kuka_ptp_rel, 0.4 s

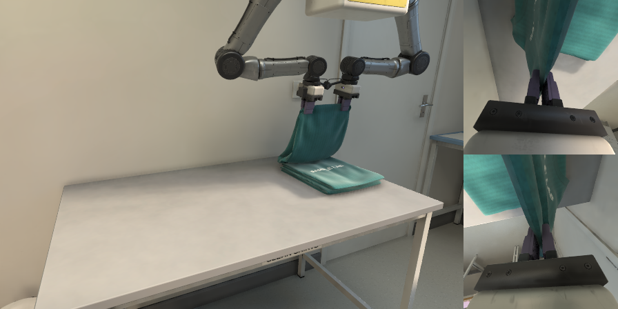R joints 8 41 -85 132 2 -91 -6, 138 -129 286, 16 0 -99, 99 3 16, 10. L joints 28 28 -108 128 10 -96 19, 130 72 286, 15 0 -99, -99 -3 -15, 9. Torso joints 719. Base. Camera -825 845 449, 87 -40 -28, -42 -91 0

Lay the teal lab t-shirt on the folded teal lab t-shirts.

R: PTP_REL {A1 -4.39, A2 0.33, A3 -3.63, A4 -3.12, A5 -10.85, A6 3.98, A7 3.23}
R: GRIP(5.1)
L: PTP_REL {A1 -4.04, A2 -1.68, A3 -4.40, A4 -3.54, A5 -9.62, A6 -0.88, A7 2.80}
L: GRIP(6.6)
